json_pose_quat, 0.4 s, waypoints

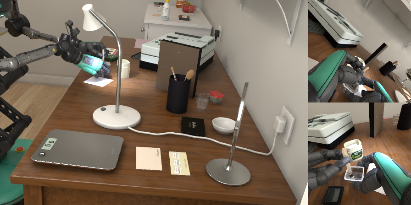R 509 47 19, 21 68 -70, 96 -28 2, 32, tips 15 21 124, 24 67 125, 7 68 125, -10 43 56, -22 42 51. L 508 69 90, 55 -81 -18, -83 -55 -8, 0, tips 15 -42 124, 24 -54 125, 7 -53 125, -11 -43 56, -22 -42 51. Base. Camera 737 -1382 529, 1 91 -41, 100 3 9
{"right": {"position": [0.509, 0.047, 0.019], "rotation": [0.224, -0.735, -0.559, -0.313], "gripper": 0.032, "thumb": [0.015, 0.021, 0.124], "index": [0.024, 0.067, 0.125], "middle": [0.007, 0.068, 0.125], "ring": [-0.010, 0.043, 0.056], "little": [-0.022, 0.042, 0.051]}, "left": {"position": [0.508, 0.069, 0.090], "rotation": [0.277, 0.665, -0.388, 0.575], "gripper": 0.000, "thumb": [0.015, -0.042, 0.124], "index": [0.024, -0.054, 0.125], "middle": [0.007, -0.053, 0.125], "ring": [-0.011, -0.043, 0.056], "little": [-0.022, -0.042, 0.051]}, "base": [0.000, 0.000, 0.000]}

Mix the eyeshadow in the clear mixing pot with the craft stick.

{"right": {"gripper": 0.017, "thumb": [0.016, 0.042, 0.119], "index": [0.023, 0.058, 0.123], "middle": [0.006, 0.059, 0.121], "ring": [-0.010, 0.042, 0.056], "little": [-0.021, 0.042, 0.051]}, "left": {"position": [0.508, 0.069, 0.088], "rotation": [0.276, 0.667, -0.389, 0.572], "thumb": [0.016, -0.058, 0.118], "index": [0.022, -0.046, 0.122], "middle": [0.006, -0.045, 0.121]}}
